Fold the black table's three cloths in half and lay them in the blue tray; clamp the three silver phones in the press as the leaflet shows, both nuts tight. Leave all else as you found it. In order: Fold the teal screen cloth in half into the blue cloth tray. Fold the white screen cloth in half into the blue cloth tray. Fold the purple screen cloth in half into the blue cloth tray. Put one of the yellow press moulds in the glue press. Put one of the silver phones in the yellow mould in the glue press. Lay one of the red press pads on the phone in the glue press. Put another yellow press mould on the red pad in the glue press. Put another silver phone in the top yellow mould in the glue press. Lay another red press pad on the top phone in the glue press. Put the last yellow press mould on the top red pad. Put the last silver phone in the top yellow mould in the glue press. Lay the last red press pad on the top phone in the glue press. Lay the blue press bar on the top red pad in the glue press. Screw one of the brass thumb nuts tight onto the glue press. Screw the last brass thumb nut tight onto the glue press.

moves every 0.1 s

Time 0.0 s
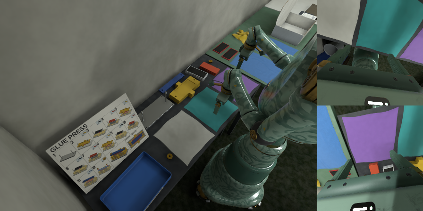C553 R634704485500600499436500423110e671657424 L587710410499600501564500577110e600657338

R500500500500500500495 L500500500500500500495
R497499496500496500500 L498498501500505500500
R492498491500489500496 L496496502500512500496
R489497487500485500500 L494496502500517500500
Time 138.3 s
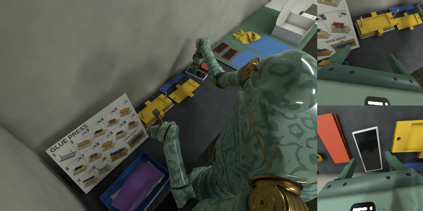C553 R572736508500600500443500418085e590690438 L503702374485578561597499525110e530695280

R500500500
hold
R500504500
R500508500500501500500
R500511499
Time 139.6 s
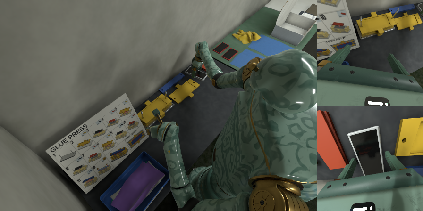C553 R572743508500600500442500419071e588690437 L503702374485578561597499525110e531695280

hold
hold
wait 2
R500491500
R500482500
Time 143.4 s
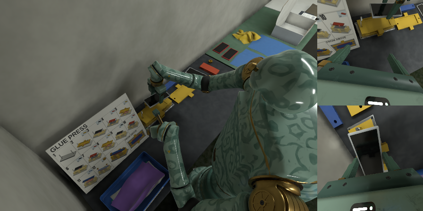C553 R500717428500600500561500421069e567688430 L503702374485578561597500525110e531695280

R490510488500487500500
R493511493500488501500
R497513496500492501500
R499514498e502506492
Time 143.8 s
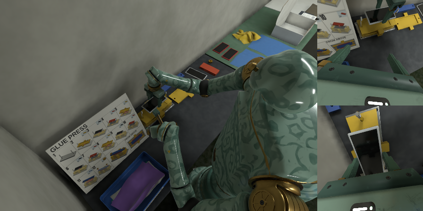C553 R497723425500600500572500431069e565690424 L503702374485578561597499525110e531695280

R500517499
R500519499
R499518499
R500515499
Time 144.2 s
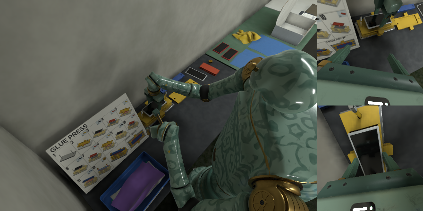C553 R496731425500600500572500431069e566694419 L503702374485578561597499525110e530695280

R500508499
hold
hold
R501501500
R501503500
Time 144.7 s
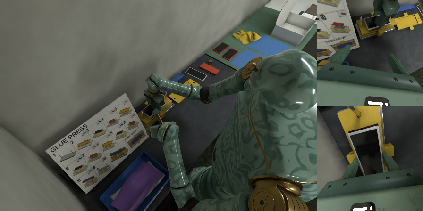C553 R496733425500600500572500431069e566695417 L503702374485578561597499525110e531695280

R500504500
R500503501
R501502501
hold
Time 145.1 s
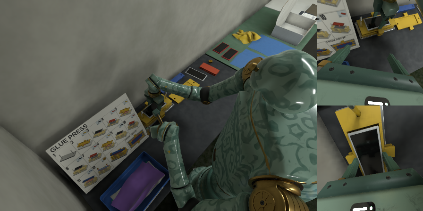C553 R496734425499600499572500431069e567695416 L503701373485578561597499525110e531695280

hold
R500501500501500499516
hold
hold
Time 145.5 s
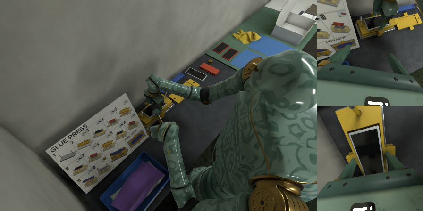C553 R496734425499600499572500431084e566695416 L503702374485578561597499525110e531695280

R501501500
R501501500501500500500
hold
R501499500
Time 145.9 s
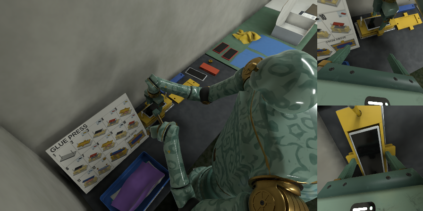C553 R496734425500600500572500431085e566695416 L503702373485578561597499525110e531695280

R501490500
R502478501
R502472501
R501474501
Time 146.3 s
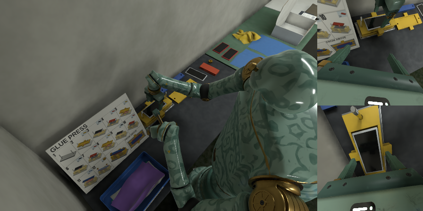C553 R497727425500600500572500431085e566693421 L503702374485578561597499525110e530695280

R500484500
hold
hold
hold
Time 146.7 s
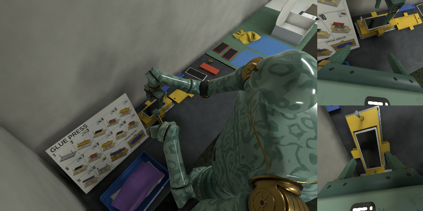C553 R497723425500600500572500431085e565691423 L503702374485578561597499525110e531695280

R500506500
R500513500
R500517499
R500519499
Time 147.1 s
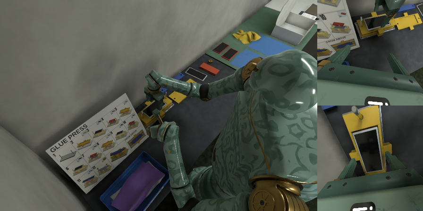C553 R496729425500600500572500431085e566693420 L503702374485578561597499525110e531695280

R500518499
R500514500
R500508499
hold
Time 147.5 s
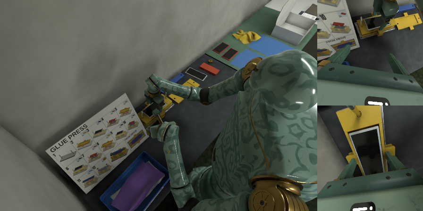C553 R496734425500600500572500431085e566695415 L503702374485578561597499525110e530695280

hold
R500499500500500500470
hold
hold
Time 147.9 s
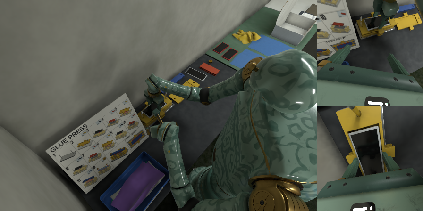C553 R496734425500600500572500431069e566695415 L503702374485578561597499525110e531695280

hold
hold
R501499501
hold
hold
R501499500
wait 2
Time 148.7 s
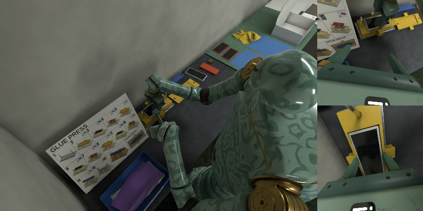C553 R497734425500600500572500431069e566695415 L503702374485578561597499525110e531695280

hold
R501499499500500500516
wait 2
R500500500
hold
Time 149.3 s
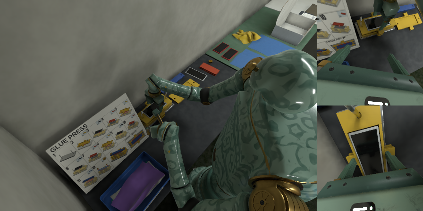C553 R497734425500600500572500431085e566695415 L503702374485578561597499525110e531695280

hold
hold
R501490500
R501481501
R501478501e499491518
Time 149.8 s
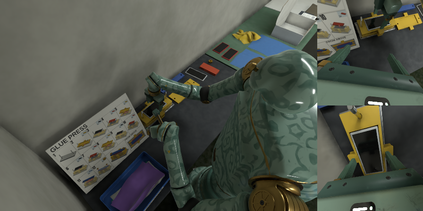C553 R497730425500600500572500431085e566694418 L503702374485578561597499525110e531695280

R501480500
R501487501
hold
hold
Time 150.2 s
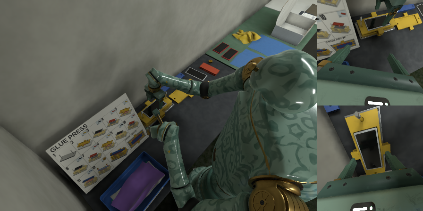C553 R497724425500600500572500431085e566692423 L503702374485578561597499525110e531695280

hold
R502494501500505500500
R505488504500509500500
R508487508500510500500
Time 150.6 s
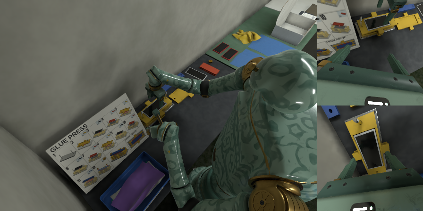C553 R498721427500600500566500425085e566691424 L503702374485578561597499525110e531695280

R511489512500511500500
R514491515500511500500
R517492517500510500497
R521493520500511500497
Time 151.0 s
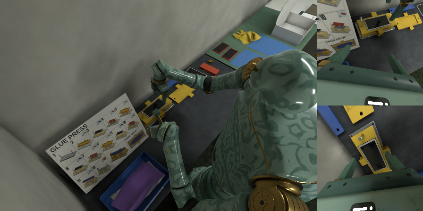C553 R505717434499600500552500415082e571690430 L503702374485578561597499525110e531695280

R523494523500511500500
R525495525500510499500
R527496527500510499500
R529497529500511500500
